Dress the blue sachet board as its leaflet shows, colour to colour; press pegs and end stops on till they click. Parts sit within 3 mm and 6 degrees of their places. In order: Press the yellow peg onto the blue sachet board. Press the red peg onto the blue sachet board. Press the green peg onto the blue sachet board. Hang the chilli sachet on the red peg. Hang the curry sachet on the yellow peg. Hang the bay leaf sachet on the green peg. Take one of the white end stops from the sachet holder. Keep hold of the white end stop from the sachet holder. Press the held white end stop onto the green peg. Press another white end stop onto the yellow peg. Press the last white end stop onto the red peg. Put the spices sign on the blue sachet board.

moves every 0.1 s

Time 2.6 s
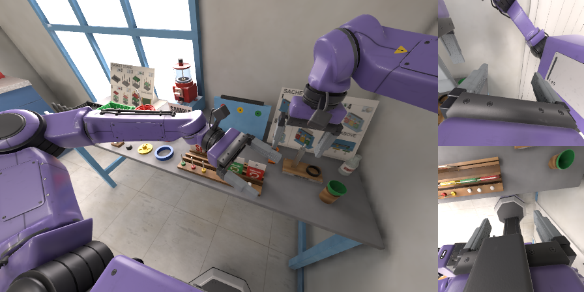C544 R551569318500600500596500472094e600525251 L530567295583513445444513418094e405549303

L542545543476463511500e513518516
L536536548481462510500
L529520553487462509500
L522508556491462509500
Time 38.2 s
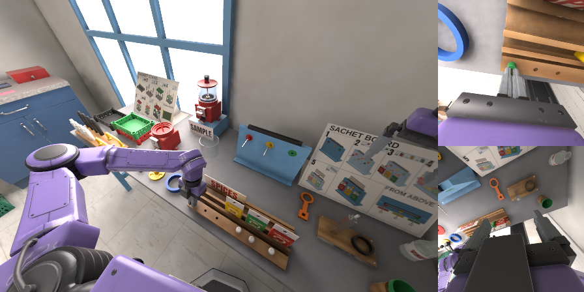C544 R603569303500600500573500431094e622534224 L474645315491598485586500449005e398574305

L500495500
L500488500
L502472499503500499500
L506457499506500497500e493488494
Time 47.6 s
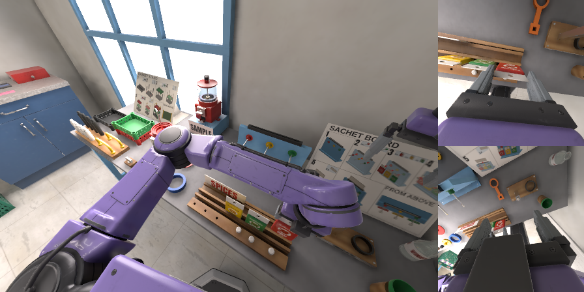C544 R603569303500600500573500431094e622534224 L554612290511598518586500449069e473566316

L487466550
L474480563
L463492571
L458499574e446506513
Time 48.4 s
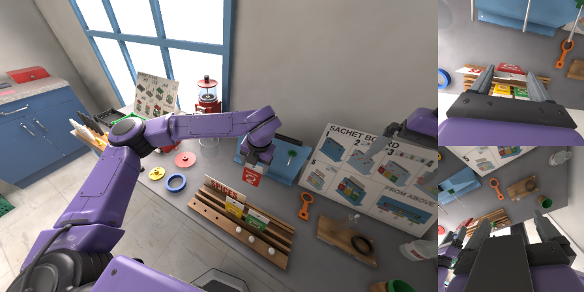C544 R603569303500600500573500431094e622534224 L531607336510598517586500449069e444564321

L469510571
L476509563
L488506547
L497504530
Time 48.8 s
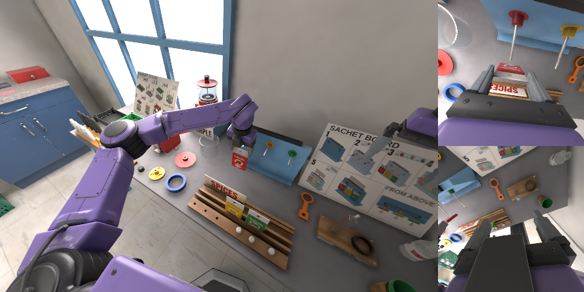C544 R603569303500600500573500431094e622534224 L523610356510598517586500449069e438566321

L502501514
L502500505
hold
hold
L502500504501500499500
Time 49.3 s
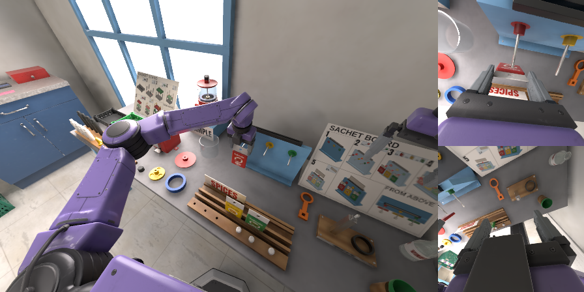C544 R603569303500600500573500431094e622534224 L523610358510598518586500450069e439566321

L505500508
L509500514
L511499517
L513500521
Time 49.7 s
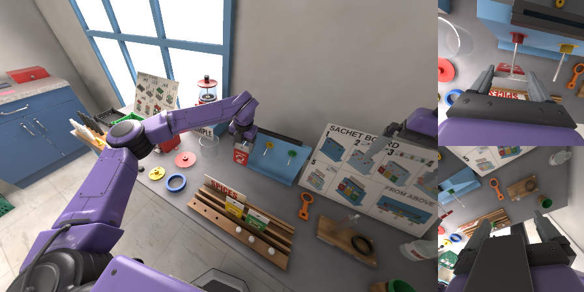C544 R603569303500600500573500431094e622534224 L525610362511598518586500450069e442566321

L513500522
L512501519
L509501514
hold
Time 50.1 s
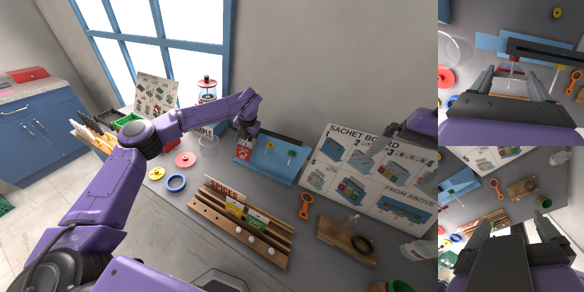C544 R603569303500600500573500431094e622534224 L529610369510598518586500450069e449566321

L502500503
hold
hold
hold
L500500500500500500508
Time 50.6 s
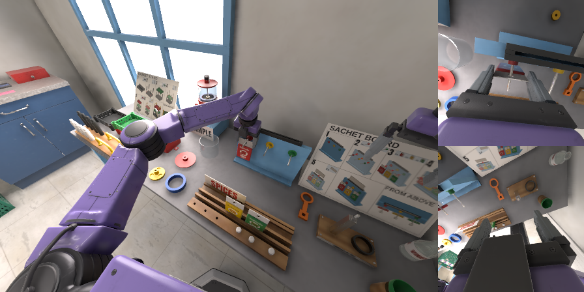C544 R603569303500600500573500431094e622534224 L530610370511598518586500450069e450566321

hold
L499497499
L499492497
L497483492
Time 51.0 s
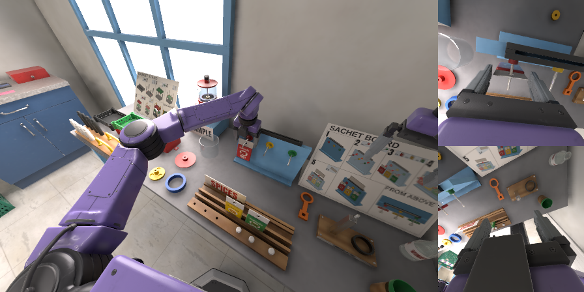C544 R603569303500600499573500431094e622534224 L530609369511598518586500450077e450566321

L494477486
L490479471
L486485456e472496500
L484496441
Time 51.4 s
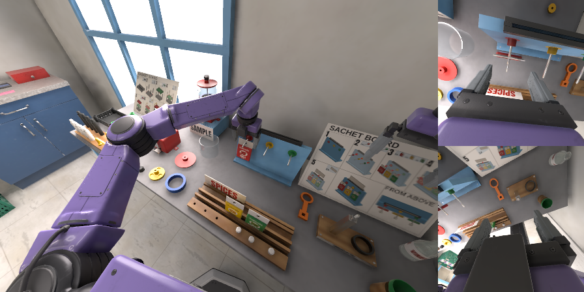C544 R603569303500600499573500431094e622534224 L527603359511598519586500450077e444563321

L482504433
L482512428
L482515427
L482518428
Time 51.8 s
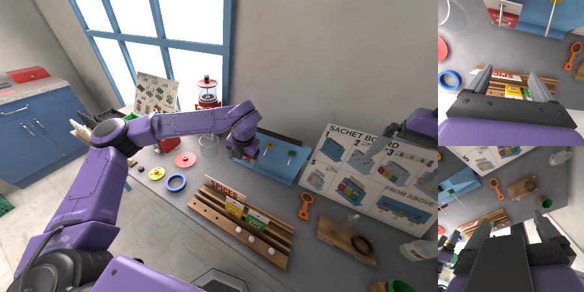C544 R603569303500600499573500431094e622534224 L521606335511597519586500450077e433565320

L482521431
L483525437
L485526446
L489523460
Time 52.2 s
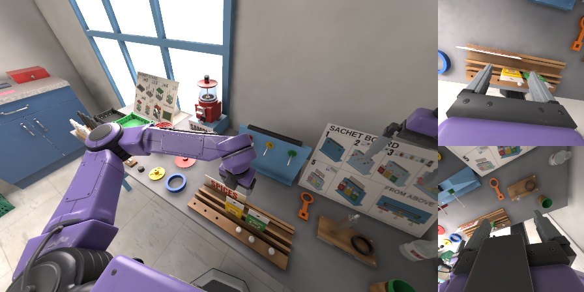C544 R603569303500600499573500431094e622534224 L516614314511598519586500450077e429568320

L492519474
L496512487
L498506494
hold
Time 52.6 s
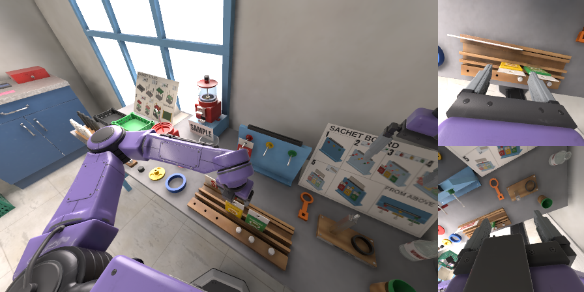C544 R603569303500600500573500431094e622534224 L515618309511598518586500450077e428570320

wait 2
L502503498
L504508497
L505517496500501500500e507513502
L505524496
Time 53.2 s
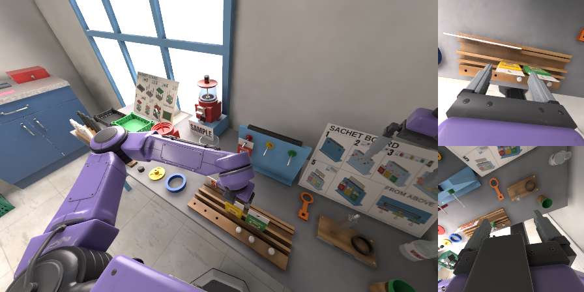C544 R603569303500600500573500431094e622534224 L516620309511598518586500450077e429572320

L503524497
L502518498
L500510500
hold
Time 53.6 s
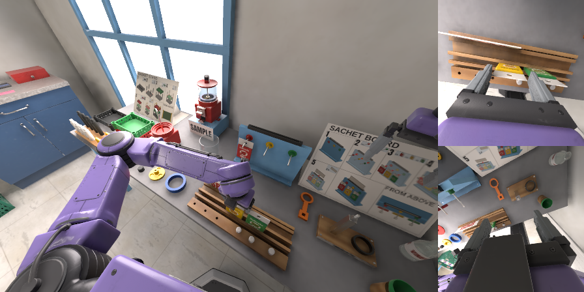C544 R603569303500600500573500431094e622534224 L517627308511598518586500449077e430576321

hold
hold
L500500500500500500489
hold
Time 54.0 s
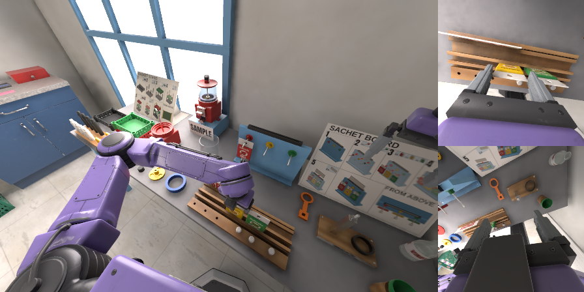C544 R603569303500600500573500431094e622534224 L517627308511598518586500449069e430576321

hold
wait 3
L500494499
L500486500
L501472502
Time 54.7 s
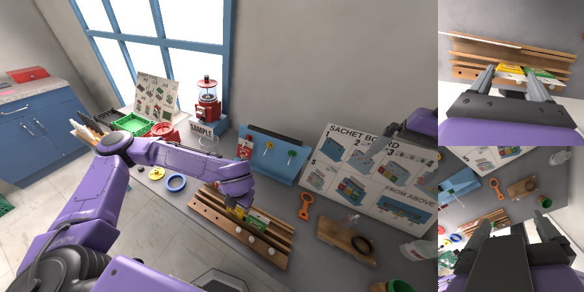C544 R603569303500600499573500431094e622534224 L517625308511598518586500449069e430575321

L503460505
L510453515
L518453526
L529464540
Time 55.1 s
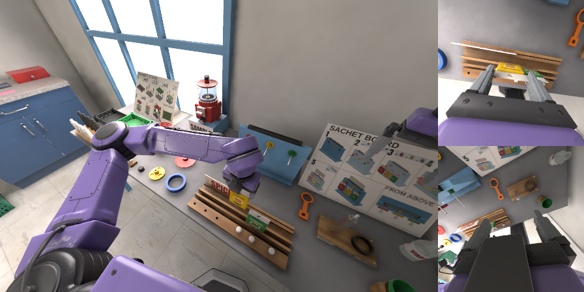C544 R603569303500600500573500431094e622534224 L521609314511598518586500449069e432567321

L538479550
L545495558
L546505561
L543510558
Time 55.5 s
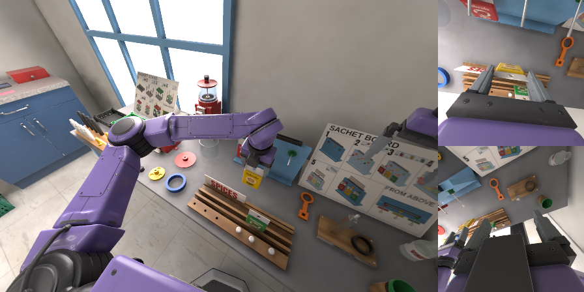C544 R603569303500600500573500431094e622534224 L535607333510598517586500449069e444564321

L537512551
L527509537501499499500
L517506524
L508502512
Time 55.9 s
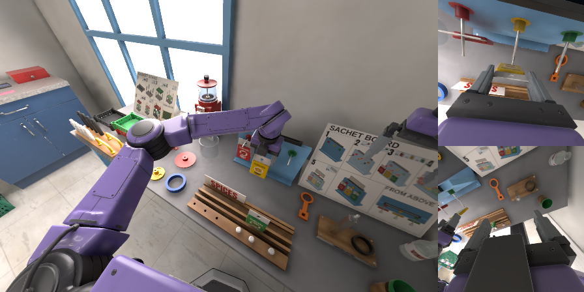C544 R603569303500600500573500431094e621534224 L543610345510598517586500449069e455565320

hold
hold
hold
L502500504
L504501508
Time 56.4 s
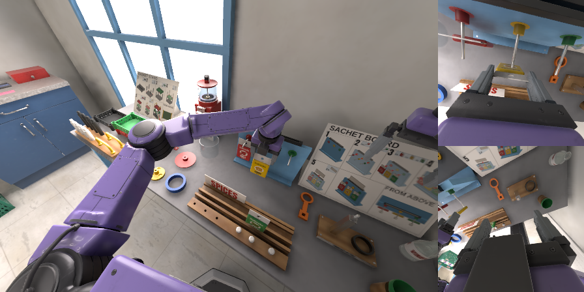C544 R603569303500600500573500431094e622534224 L544610346511598518586500450069e456565320

L508501514
L511501518
L513501522
L514501522
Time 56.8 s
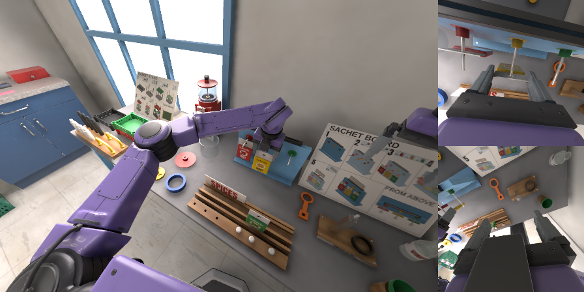C544 R603569303500600500573500431094e622534224 L547610352511598518586500450069e461565320

L512501519
L509501514
L504500508
hold
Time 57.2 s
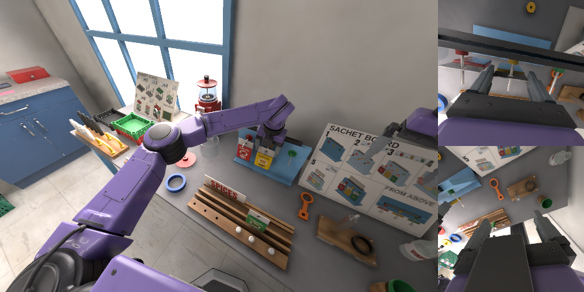C544 R603569303500600500573500431094e622534224 L550611358510598518586500450069e466566318

L500499501
hold
hold
L500501500500500500508
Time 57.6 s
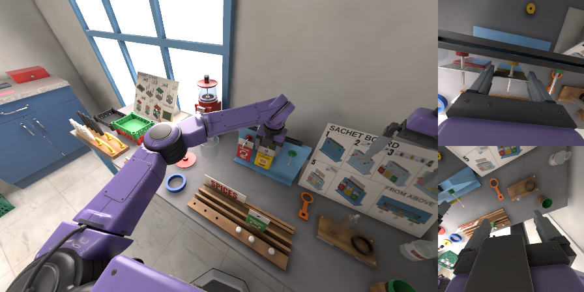C544 R603569303500600500573500431094e622534224 L550611358511598518586500450072e466566318

hold
L499497499
L499491498
L497483493
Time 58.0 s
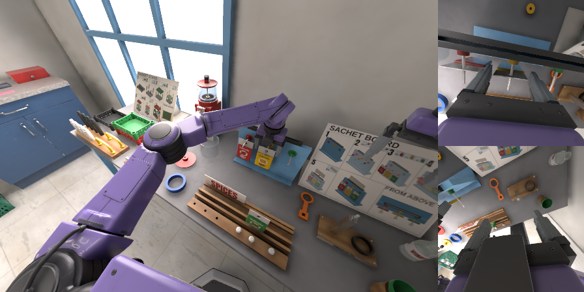C544 R603569303500600499573500431094e622534224 L550609358511598518586500450077e466565318

L494478486
L490479472
L486485457e475493505
L482495443e472500507
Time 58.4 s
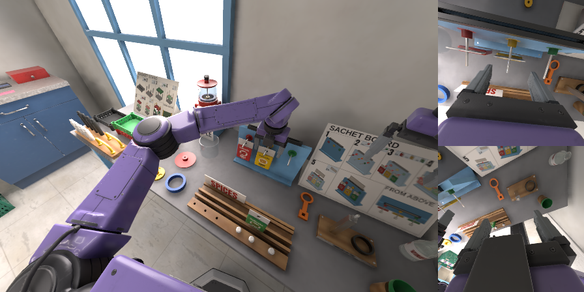C544 R603569303500600499573500431094e622534224 L547603348511598518586500450077e461562319

L480503434
L479510430
L480515428
L480519429
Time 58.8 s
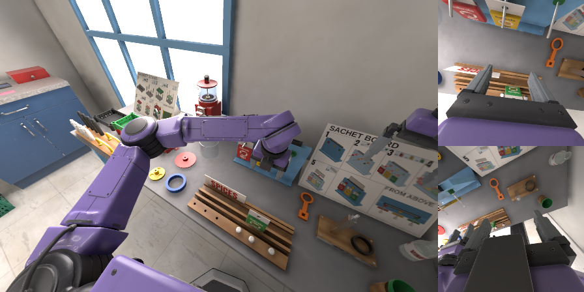C544 R603569303500600500573500431094e622534224 L541606324511598519586500450077e452563321

L481521431
L482524438
L484526447
L487523461
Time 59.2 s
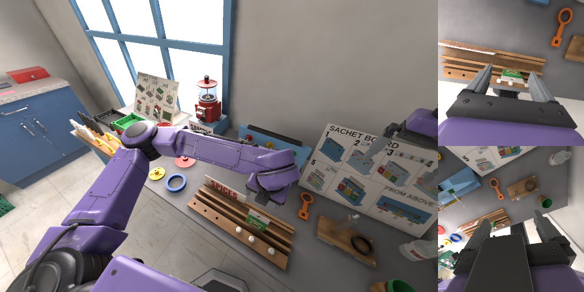C544 R603569303500600500573500431094e622534224 L535614304511598519586500450077e451567321

L491519475
L495511487
hold
hold
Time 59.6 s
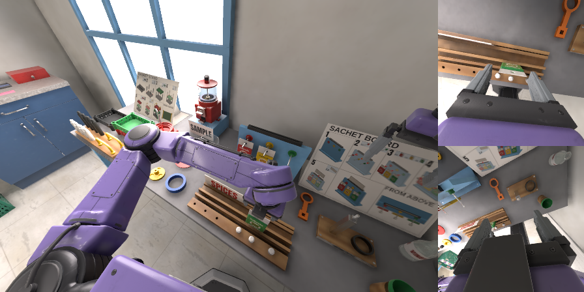C544 R603569303500600500573500431094e622534224 L534618299511598518586500450077e451570322

hold
L501503498
L503508496
L503518495500501500500
L503525495
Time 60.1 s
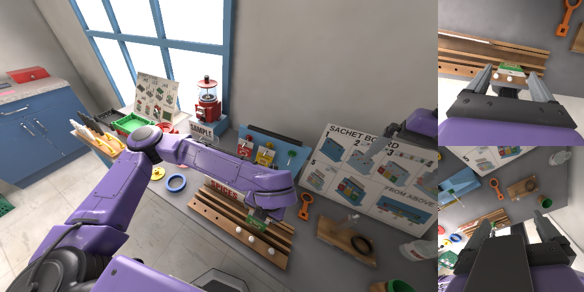C544 R603569303500600500573500431094e622534224 L535621298511598518586500449077e452571322

L501525496
L500519498
L500510500
hold
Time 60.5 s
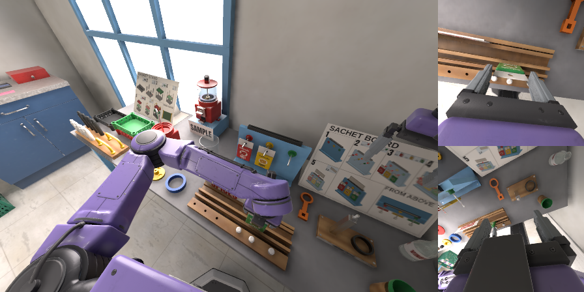C544 R603569303500600500573500431094e622534224 L535628297511598518586500449077e453575322

hold
hold
L500500500499500500489
hold
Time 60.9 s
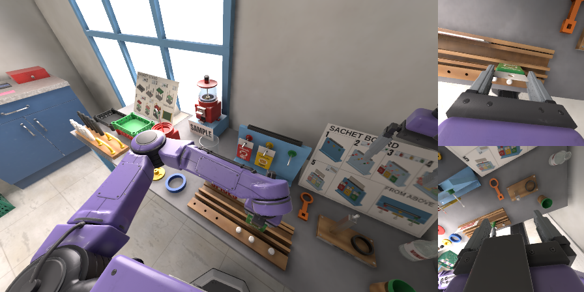C544 R603569303500600500573500431094e622534224 L535628297511598518586500449069e452575322

hold
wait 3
L500494499
L500486500
L501471502
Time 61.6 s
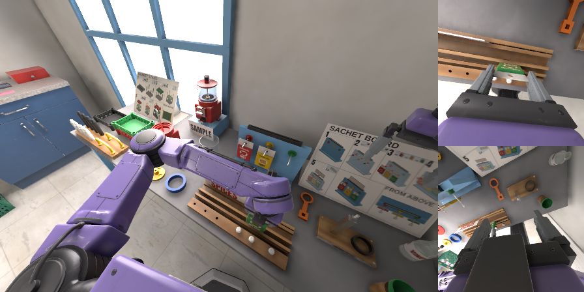C544 R603569303500600499573500431094e622534224 L535625297511598517586500449069e453574322

L503460505e502480498
L511452515e505477497
L519453525
L532464539
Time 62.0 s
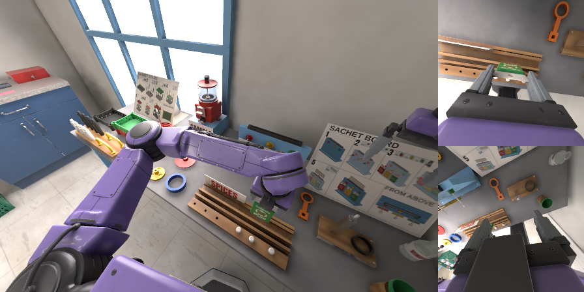C544 R603569303500600500573500431094e622534224 L539610303511598517586499449069e454567321

L541479549
L549495555
L550506557501500500500
L547511555
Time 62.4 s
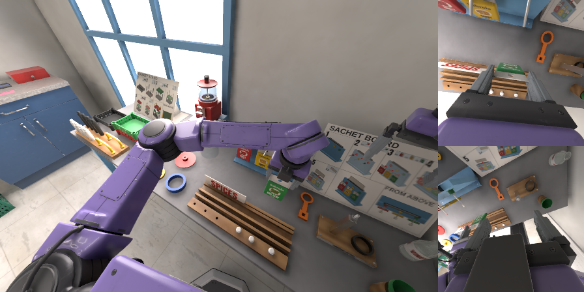C544 R603569303500600500573500431094e622534224 L554607321510598516586500449069e464563318

L540512549
L529509537
L518505524
L508502513
